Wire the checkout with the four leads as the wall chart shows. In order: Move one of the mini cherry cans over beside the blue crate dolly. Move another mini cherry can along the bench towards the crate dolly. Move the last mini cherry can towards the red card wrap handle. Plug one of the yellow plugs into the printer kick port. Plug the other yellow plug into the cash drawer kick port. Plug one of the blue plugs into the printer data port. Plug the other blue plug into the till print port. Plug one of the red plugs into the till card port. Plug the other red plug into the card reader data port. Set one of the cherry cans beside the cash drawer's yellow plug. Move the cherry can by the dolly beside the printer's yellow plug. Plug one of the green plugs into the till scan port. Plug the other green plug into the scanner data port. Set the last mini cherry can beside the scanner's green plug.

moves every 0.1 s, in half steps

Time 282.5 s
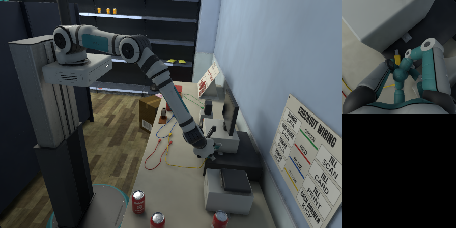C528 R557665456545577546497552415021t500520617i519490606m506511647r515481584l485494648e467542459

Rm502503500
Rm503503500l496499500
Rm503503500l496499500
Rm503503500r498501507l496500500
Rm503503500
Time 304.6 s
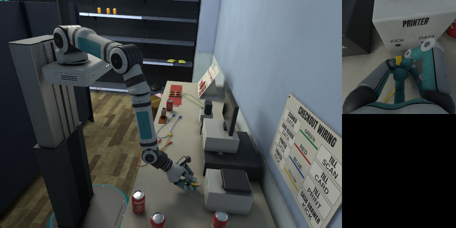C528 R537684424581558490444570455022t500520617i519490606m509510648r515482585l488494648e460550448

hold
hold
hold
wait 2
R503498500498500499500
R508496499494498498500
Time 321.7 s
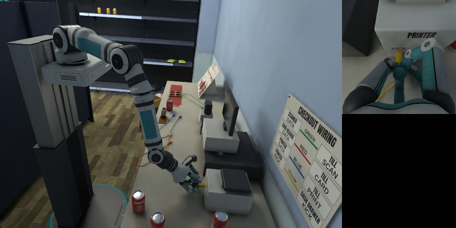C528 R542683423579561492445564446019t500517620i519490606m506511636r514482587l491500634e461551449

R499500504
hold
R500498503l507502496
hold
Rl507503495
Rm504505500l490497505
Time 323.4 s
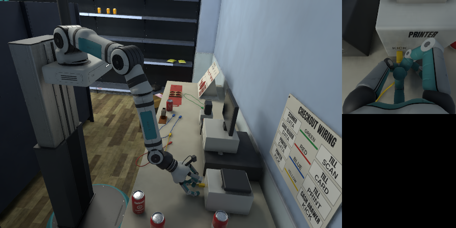C528 R542683423580560493446565446036t500517620i519490606m523531647r514482587l463488646e461551449

R482478503r499500502
R467458509500498500500
R462454531500490503500r499500502
R459466557501480506500r499500502
R462482580501472508500
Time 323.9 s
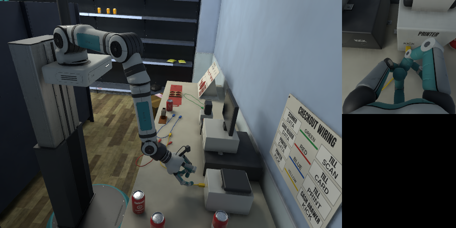C528 R533675432578562500450563441036t500517620i519490606m523531647r514482586l463488646e460539448

R466494594501468508500
R470500597501466508500
R470500597501464508500
R470500597501464508500r499500502
R471502595502464507500r499500502
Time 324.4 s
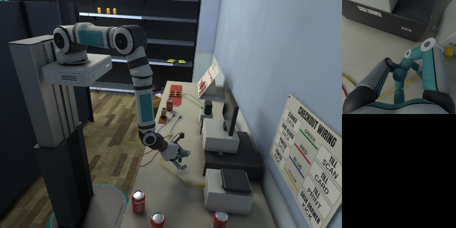C528 R524676459569568524466560427036t500517620i519490606m523531647r514482586l463488646e463533454

R472500591502464504500
R470500590502464504500
R472500588500464503500
R473502586500464503500
R474500585500464503500
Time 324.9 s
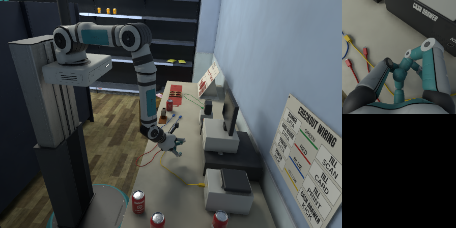C528 R517676484555570545490559420036t500517620i519490606m523531647r514482585l463488646e467532461

R474500582502462501500r499500502
R475500581500462500500
R476500579500464500500
R476500576500464500500
R477500575498464499500
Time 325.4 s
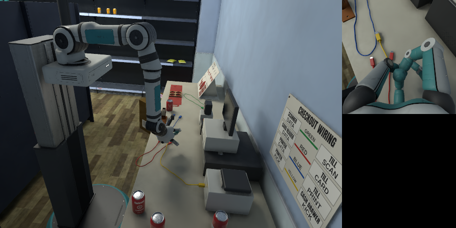C528 R510677506536571561518559421036t500517620i519490606m523531647r513482585l463488646e471532472

R479500573500464497500
R478502570500466497500
R483516564500472497500r499500502
R490528556500478497500
R497532539
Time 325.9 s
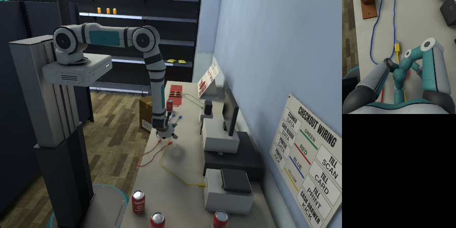C528 R506681524521571567539557428036t500517620i519490606m523531647r513482585l463488646e475536483

R501528521500496500500
R499516507
hold
hold
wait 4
R498498496
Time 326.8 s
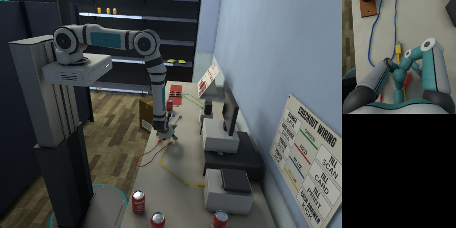C528 R506685526520571567539557428036t500517620i519490606m523531647r513482585l463488646e475540486

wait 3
Rl501500500
hold
Rm499498499l502501499
Rr500500502
hold
Rm499499499l502500499
Rm499499499
Rm499499499
Rm499499499l502501499
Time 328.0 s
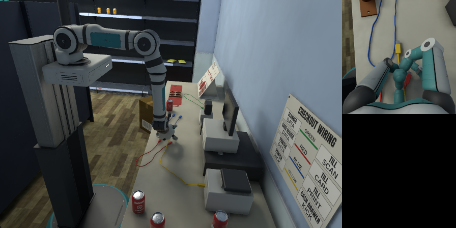C528 R506685525520571567539557428034t500517620i519490606m521528645r514482585l467489645e475540486

Rm499499499
Rm499499499
Rm499499499l502501499
R499500502m499499499
R504502517501494498500m499499499
R511504530501488498500m499498499l502500499
R510508526500490500500
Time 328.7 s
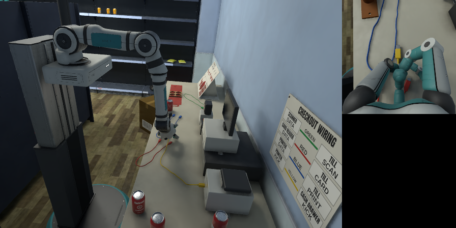C528 R508686530517570569543557431032t500518619i519490606m519526643r514482585l470490643e476542488

R503508515l502500499
R499504504m499499499l502501499
Rm499499499
Rm499499499
R498498499m499499499l502501499
R498500499m491487493r499501509l515505492
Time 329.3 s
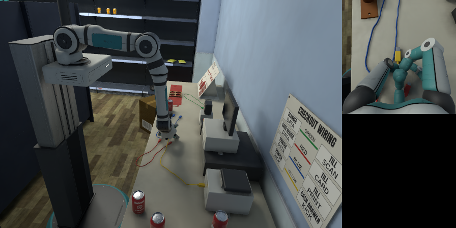C528 R508687531517571569544557431031t500518619i519490606m518525642r514482585l472491642e476543490

R499514502l515505492
R499528504m491488494l514504493
R499524502m492490494l512504494
R498512499m493490494l511504495
Rm492491494l510506495
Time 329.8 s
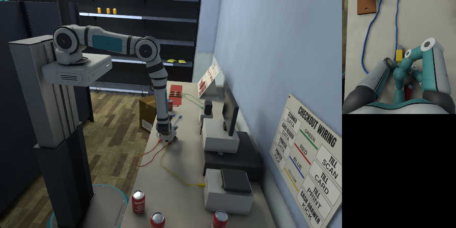C528 R509691531516571569544557431017t500517620i519490606m507508633r514482586l493495632e476548490

Rm491492493l509507495
Rm490492492l509509493
hold
Rl509509491
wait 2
R499498502501500498500
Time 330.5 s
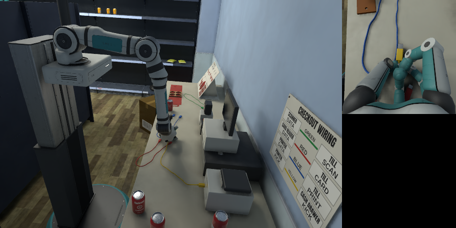C528 R508691531516571569544557431016t500517620i519490606m506506633r514482587l494495633e476548490

R499494502
R500484500
R498474496
R498464493
R496458492
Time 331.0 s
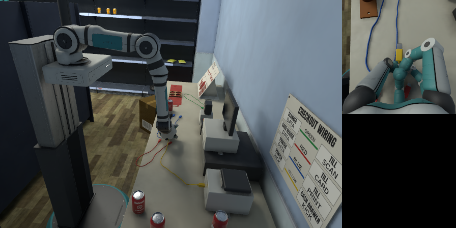C528 R509687531517571569544557431016t500517620i519490606m506506634r514482587l493496633e476543490

R496458492l510507490
R496464492
R497478495
hold
hold
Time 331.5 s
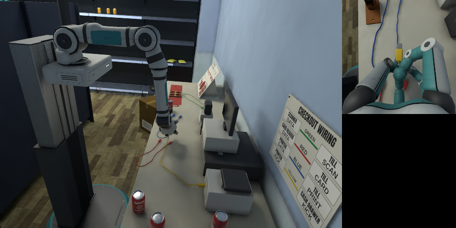C528 R508680530517571569544557431016t500517620i519490606m506506634r514482587l493496633e476536489

R498498499
R500498497
R503494490501508498500
R509492479503518500500
R514490470504526501500
R519488464504530501500
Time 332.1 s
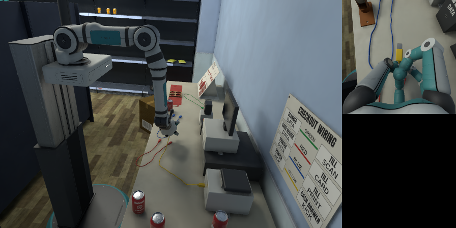C528 R511678526524569568536559427016t500517620i519490606m506506634r514482587l493496633e475535486

R521486463504532498500
R522486461504532498500
R522486461504532498500
R523486459504534498500
R523486459501534498500
